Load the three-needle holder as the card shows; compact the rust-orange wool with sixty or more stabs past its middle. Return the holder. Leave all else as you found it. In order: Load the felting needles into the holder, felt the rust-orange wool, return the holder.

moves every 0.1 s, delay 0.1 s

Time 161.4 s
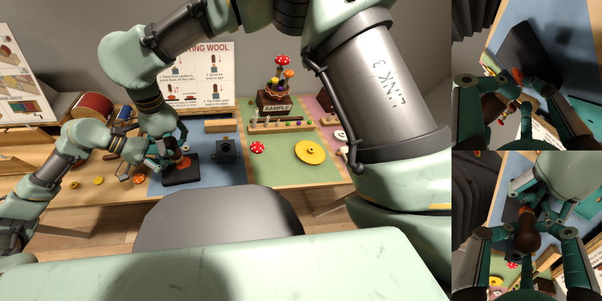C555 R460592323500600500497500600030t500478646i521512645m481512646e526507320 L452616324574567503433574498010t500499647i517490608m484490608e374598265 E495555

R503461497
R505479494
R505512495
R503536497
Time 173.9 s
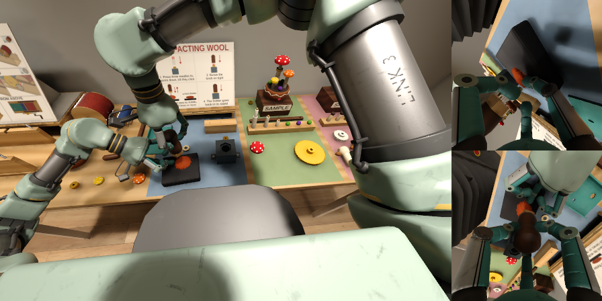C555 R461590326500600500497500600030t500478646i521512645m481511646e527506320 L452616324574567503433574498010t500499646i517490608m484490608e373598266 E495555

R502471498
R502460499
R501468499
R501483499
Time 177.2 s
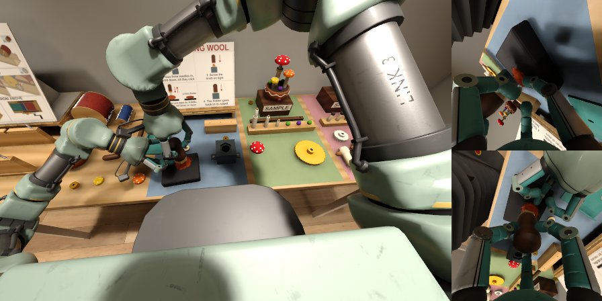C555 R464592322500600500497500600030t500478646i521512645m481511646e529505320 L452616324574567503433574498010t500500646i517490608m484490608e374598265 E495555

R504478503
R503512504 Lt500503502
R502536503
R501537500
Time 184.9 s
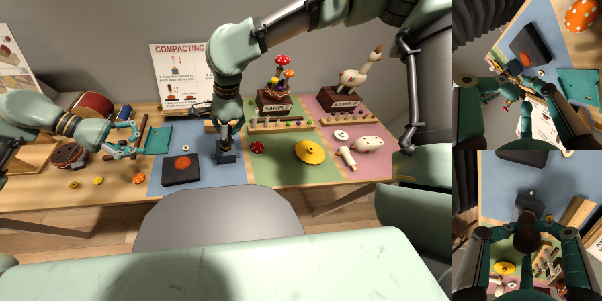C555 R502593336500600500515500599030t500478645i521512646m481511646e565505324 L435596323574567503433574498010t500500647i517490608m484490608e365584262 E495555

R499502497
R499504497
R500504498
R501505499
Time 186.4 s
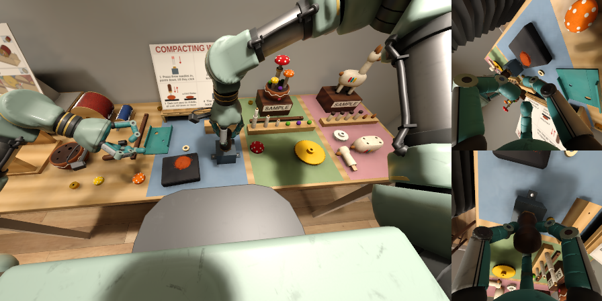C555 R501597336500600500514500599032t500477646i521513646m480512646e564508326 L435596323574567503433574498010t500500647i517490608m484490608e365584262 E495555

Rt500497500i503502500m497501500
Rt500492500i507504500m492504500
Rt500488500i510506500m489506500
Rt500490500
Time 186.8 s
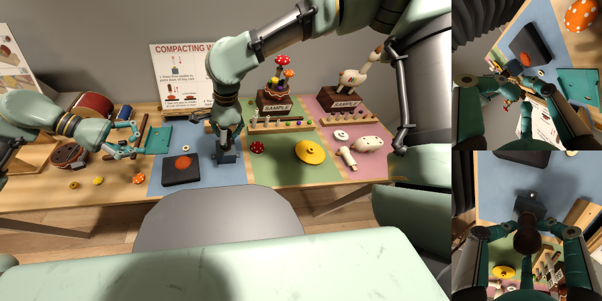C555 R501598336500600500514500599041t500472646i525515646m476514646e564508326 L435596323574567503433574498010t500500647i517490608m484490608e365584262 E495555

Rm494503500
Rt500497500
R501496499t500499501
R501491499t500499501
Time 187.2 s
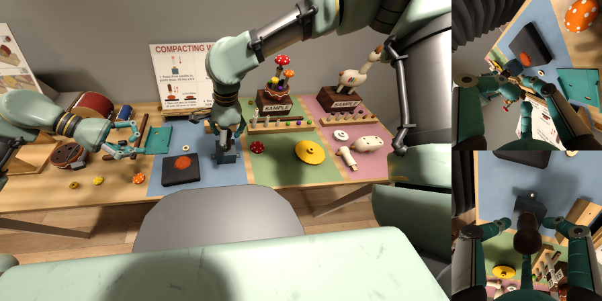C555 R501598336500600500514500599061t500462646i533519646m467519646e564508326 L435596323574567503433574498010t500500647i517490608m484490608e365584262 E495555

R501482499
R501471499
R503461499
R505454497
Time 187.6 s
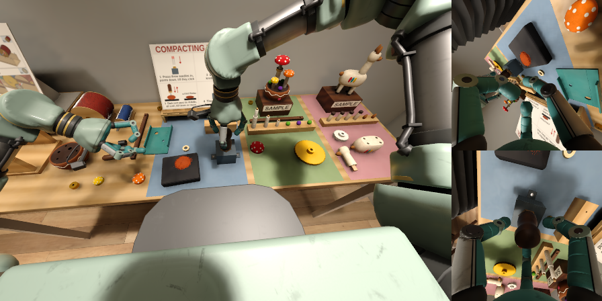C555 R501593336500600500515500599062t500461647i533520646m466519646e564505324 L435596323574567503433574498010t500500647i517490608m484490608e365584262 E495555

R512455493503499502500
R522462487509500504500
R531472482514500507500e545481474
R536479479517500508500e551485472
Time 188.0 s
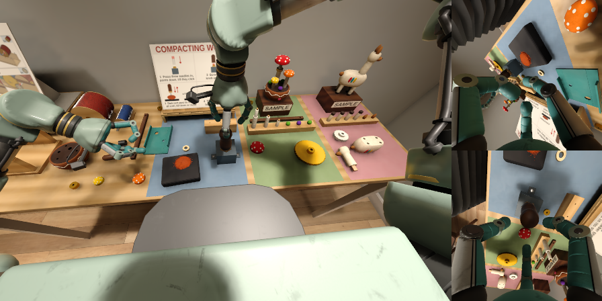C555 R504579334498600503514497599062t500461647i533520646m466519646e570497318 L435596323574567503433574498010t500500647i517490608m484490608e365584262 E495555

R533484481515500507500
R526489485511500505500
R516493490507500503500
R508496495
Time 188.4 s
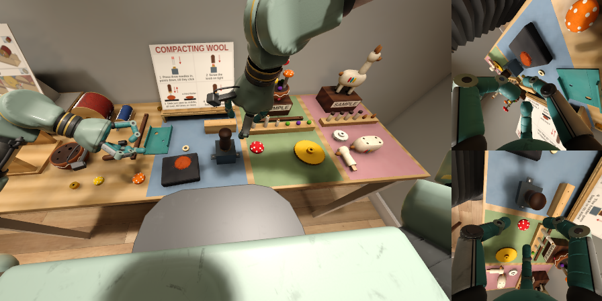C555 R514574329490597521515481597062t500461647i533520646m466519646e585492309 L435596323574567503433574498010t500500647i517490608m484490608e364584262 E495555

hold
hold
R502499499
hold
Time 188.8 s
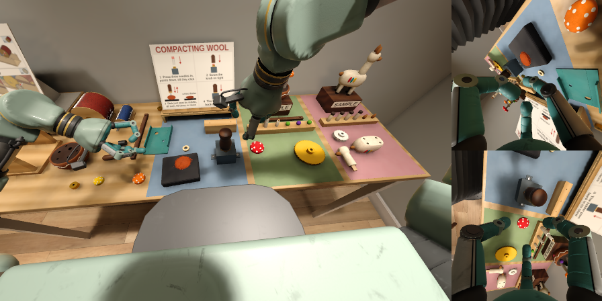C555 R516573328489597524515478596062t500461647i533520646m466519646e588492307 L435596323574567503433574498010t500500647i517490608m484490608e365584262 E495555

hold
hold
hold
hold
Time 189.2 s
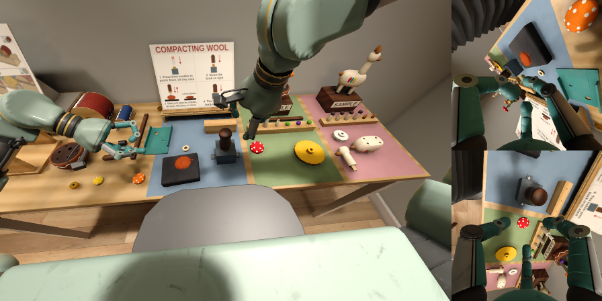C555 R516573328489597524515478596062t500461647i533520646m466519646e588492307 L435596323574567503433574498010t500500647i517490608m484490608e365584262 E495555

hold
hold
hold
hold
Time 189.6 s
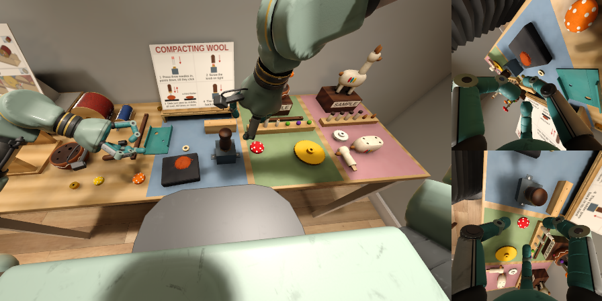C555 R516573328489597524515478596062t500461647i533520646m466519646e588492307 L435596323574567503433574498010t500500647i517490608m484490608e365584262 E495555

done
